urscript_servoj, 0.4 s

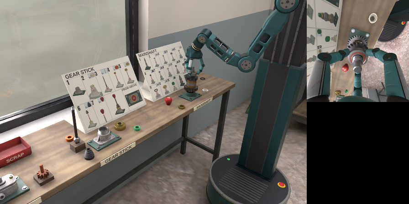R joints 68 15 109 -23 -90 -151, 197 -401 162, -1 0 -100, 25 97 0, 48, tips 0 -32 153, 28 16 153, -28 16 152. Torso joints 761. Base. Camera 1488 413 739, -67 -58 -46, -66 75 2
servoj([1.1803, 0.2657, 1.8990, -0.4017, -1.5767, -2.6281])
rq_move(172)
set_thumb([0.000, -0.032, 0.153])
set_index([0.028, 0.016, 0.153])
set_middle([-0.028, 0.016, 0.152])
set_torso([0.761])
set_base([0.000, 0.000, 0.0000])

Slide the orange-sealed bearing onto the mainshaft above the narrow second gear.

servoj([1.1806, 0.2872, 1.9273, -0.4017, -1.6232, -2.6480])
rq_move(150)
set_thumb([0.000, -0.040, 0.153])
set_index([0.034, 0.019, 0.153])
set_middle([-0.035, 0.020, 0.152])
set_base([0.000, 0.000, 0.0005])
